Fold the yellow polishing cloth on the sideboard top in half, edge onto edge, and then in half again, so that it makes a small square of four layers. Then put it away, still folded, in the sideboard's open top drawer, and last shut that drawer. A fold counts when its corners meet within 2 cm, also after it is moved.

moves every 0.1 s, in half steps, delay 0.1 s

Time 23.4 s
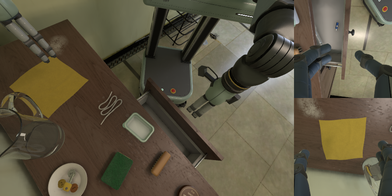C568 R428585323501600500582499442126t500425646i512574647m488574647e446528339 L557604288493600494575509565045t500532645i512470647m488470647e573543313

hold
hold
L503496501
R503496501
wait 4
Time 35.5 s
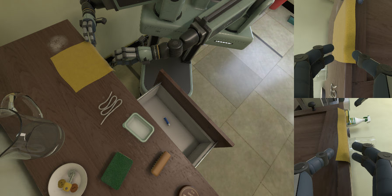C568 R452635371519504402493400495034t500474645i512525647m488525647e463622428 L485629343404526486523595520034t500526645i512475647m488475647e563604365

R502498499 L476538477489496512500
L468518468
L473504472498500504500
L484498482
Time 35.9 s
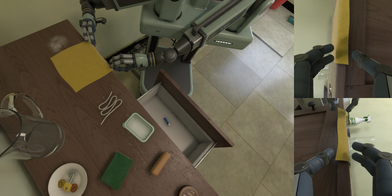C568 R452635371519504402493400494034t500474645i512525646m488525647e463622428 L481635340403519482516598514034t500526645i512475647m488475647e560615365

hold
hold
hold
R502496499t500505500i500495500m500495500 L500496500t500495500i500505500m500505500
R500494500
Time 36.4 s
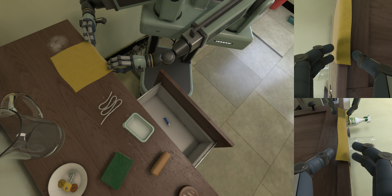C568 R452635371519504402493400494034t500474645i512525646m488525647e463622428 L479635338403518483516598514034t500526645i512475647m488475647e558615362

R501494502t500505500i500495500m500495500 L501494502t500495500i500505500m500505500
R501494502t500505500i500495500m500495500 L504492502t500495500i500505500m500505500
R503494501t500505500i500495500m500495500 L504492502t500495500i500505500m500505500
R503492501t500505500i500495500m500495500 L504492502t500495500i500505500m500505500
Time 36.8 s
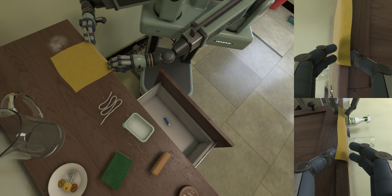C568 R452635371519504402493400494021t500481645i512519647m488518647e463622428 L479634339403518483516598514021t500519645i512481647m488481647e558615363

R503492501t500505500i500495500m500495500 L504494502t500495500i500505500m500505500
R503492501t500505500i500495500m500495500 L506494501t500495500i500505500m500505500
R504494500t500505500i500495500m500495500 L506494501t500495500i500505500m500505500
R506494501t500505500i500495500m500494500 L506492501t500495500i500505500m500505500
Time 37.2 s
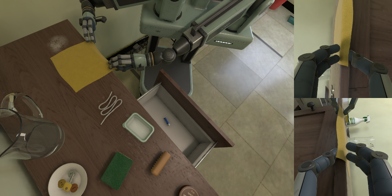C568 R452634371519504402493400494009t500487645i512513647m488513647e463621428 L480633339403518483516598514009t500513645i512487647m488487647e558614363

R504492502t500505500i500495500m500494500 L504492502t500495500i500505500m500506500
Rt500505500i500495500m500494500 L504492502t500495500i500505500m500506500
R502494499t500505500i500495500m500494499 Lt500495500i500505500m500506500
Rt500505500i500495500m500494499 Lt500495500i500506500m500506500
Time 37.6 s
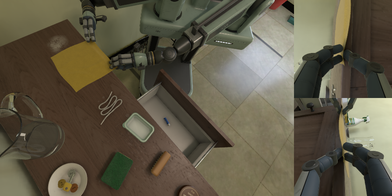C568 R452633372519504402493400494000t500493646i512507647m488507647e464620428 L480632340403518483516598514000t500507645i512493647m488493647e559613364

Rt500505500i500494500m500493499 Lt500495500i500506500m500506500
R502498499t500505499i500493499 Lt500498499i500502499m500503499
Rt500506498i500495498m500495498 Lt500493497i500506497m500507497
Rt500509496i500493497m500492497 Lt500490496i500508496m500509496
hold
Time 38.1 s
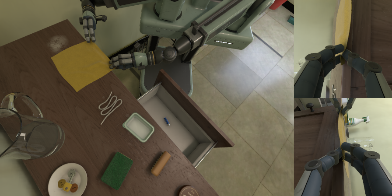C568 R453632372519504402493400494000t500494647i512505648m488506648e464620428 L480632340403518483516598514000t500507647i512494648m488495648e559613364

Rt500509496i500493497
Rm500492496
hold
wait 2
R502482499508500490500 L502484499506500494500
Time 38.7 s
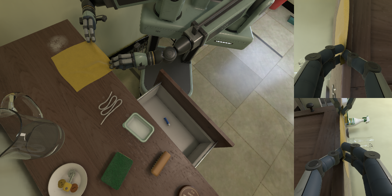C568 R453632372519504402493400494000t500495647i512505648m488506648e464620428 L480632340403518483516598514000t500506647i512494648m488495648e559613364

R502464499515500483500 L502466499510500489500
R494444494523500473500m500492497 L497448495516500480500
R487436487529500467500 L488438489518500477500
R471436473530500465500 L474436474522500474500
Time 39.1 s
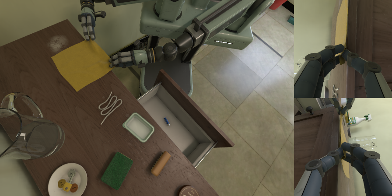C568 R452628371519510402485402487000t500495646i512505648m488505648e464614428 L480628340404524484521596518000t500506647i512494648m488495648e559607364

R457442461530500465500 L460440459523500473500
R447446453528500466500 L449444449525498472500
R444450452526502467500 L445448447523498473500i500508497
R452456457522502472500 L451454453518498477500
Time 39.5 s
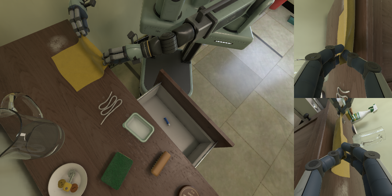C568 R446619366523523406465411470000t500495646i512505648m488505648e457600422 L474618335409540489536588530000t500506647i512494648m488495648e550592356

R462466465519502478500 L461464461514498482500
R476478477512500485500 L477476474510498489500
hold
R498494497 L500494496502500499500
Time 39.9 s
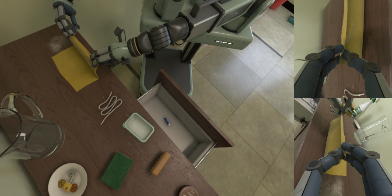C568 R439613360527531409453421460000t500495646i512505648m488505648e448592416 L467612328415552492545580539000t500506647i512494648m488495648e539581347

L502498499
hold
hold
L502498499
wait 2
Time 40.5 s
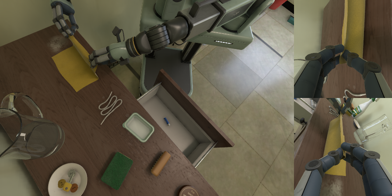C568 R438612360527531409452422459000t500495646i512505648m488505648e447592416 L466611327415552493546580540000t500506647i512494648m488495648e538581347

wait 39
R494502494506500494500 L493504493507500493500
R485508488514500484500 L482510486512500485500
R477514482521500477500 L472518478518500479500
R472518478525500472500 L464524473520500476500
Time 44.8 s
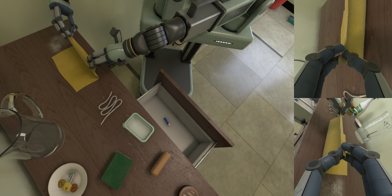C568 R437613358529533410448427456000t500495646i512505648m488505648e445591415 L464613326418557495550576543000t500506647i512494648m488496648e536580345

R467524474527500469500 L463530471522500474500
R463532471527500469500 L461534468521500477500
R459540469526500470500 L464538469518500479500
R461544468522500474500 L466538469515500483500
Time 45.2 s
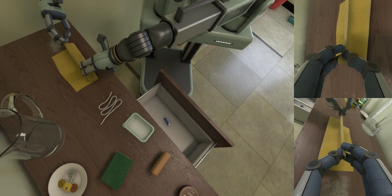C568 R432617355535540415438443447000t500495646i512505648m488505648e436591409 L459618322426567502558564550000t500506647i512494648m488496648e524578336

R467542471517500482500 L472534475510500486500
R475534475513500487500 L477528479508500490500
R486520485509502492500 L487518487
R493508493
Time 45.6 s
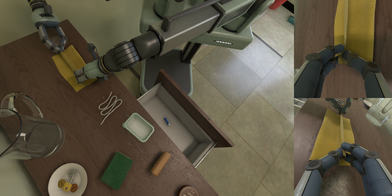C568 R426625350541545420432457441000t500496646i512505648m488505648e426595402 L453624318432573507564554555000t500506647i512494648m488496648e515580328

hold
L502498499
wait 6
Lt500492496
Rt500504498i500497498m500496498 Lt500495497i500504497m500504497
Rt500494499i500506499m500506499 Lt500505499i500495499m500495499
Rt500485499i500514499m500514499 Lt500514499i500487499m500486499
